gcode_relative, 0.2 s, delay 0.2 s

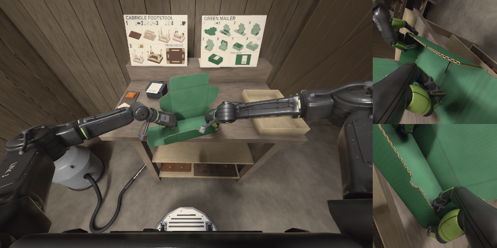R 525 -144 903, 10 -31 -95, 88 47 -7, 30, tips 15 25 124, 23 69 125, 7 70 125, -10 41 64, -22 40 58. L 541 84 879, 44 -2 -90, 3 100 0, 0, tips 14 -33 124, 22 -44 123, 5 -46 122, -10 -44 55, -22 -42 51. Base. Head 0 49. Camera 99 0 1409, 66 0 -75, 0 -100 0

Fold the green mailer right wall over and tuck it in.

T1 G91 G1 X0.0 Y0.0 Z0.0 A0.0 B0.0 C0.0 S30.6
T1 M100 (thumb) 0.4 -1.8 0.1
T1 M100 (ring) 0.0 0.0 1.9
T1 M100 (little) 0.6 0.0 1.4
